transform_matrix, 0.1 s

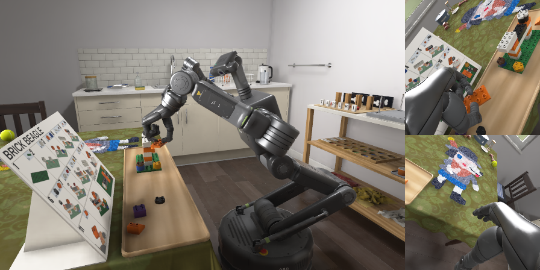R 474 -243 206, 0 0 -100, 100 0 0, 96, tips 15 -12 123, 21 106 124, 4 106 125, -13 107 122, -28 104 102. L 546 404 159, -1 0 -100, -92 40 1, 8, tips 18 -30 107, 18 -61 108, 6 -45 62, -10 -43 56, -22 -42 51. Base. Camera 507 1195 403, -13 -96 -27, -99 14 -2
right matrix: 0.001 1.000 -0.003 0.474 1.000 -0.001 -0.002 -0.243 -0.002 -0.003 -1.000 0.206; gripper: 0.096; thumb: 0.015 -0.012 0.123; index: 0.021 0.106 0.124; middle: 0.004 0.106 0.125; ring: -0.013 0.107 0.122; little: -0.028 0.104 0.102
left matrix: -0.397 -0.918 -0.006 0.546 -0.918 0.397 0.004 0.404 -0.002 0.007 -1.000 0.159; gripper: 0.008; thumb: 0.018 -0.030 0.107; index: 0.018 -0.061 0.108; middle: 0.006 -0.045 0.062; ring: -0.010 -0.043 0.056; little: -0.022 -0.042 0.051
base: 0.000 0.000 0.000

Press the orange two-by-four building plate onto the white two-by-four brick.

left matrix: -0.548 -0.837 -0.003 0.556 -0.837 0.548 -0.004 0.371 0.005 0.000 -1.000 0.161; gripper: 0.000; thumb: 0.018 -0.040 0.102; index: 0.020 -0.049 0.102; middle: 0.007 -0.045 0.063; little: -0.021 -0.042 0.051
